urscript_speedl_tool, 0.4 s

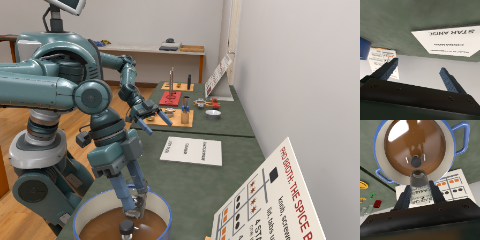R -74 337 457, 37 92 -14, 31 2 95, 45. L -62 415 1003, 69 50 -52, 61 -1 79, 108. Base. Camera 531, 2 36 93, 100 -4 0

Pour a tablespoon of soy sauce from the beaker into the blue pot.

speedl(in_tool([-0.007, -0.001, -0.006, 0.01, -0.18, 0.00]), a=5) # right
rq_move(168) # right
speedl(in_tool([0.000, 0.000, 0.000, 0.00, 0.00, 0.00]), a=5) # left
rq_move(5) # left
set_base([0.000, 0.000, 0.000])
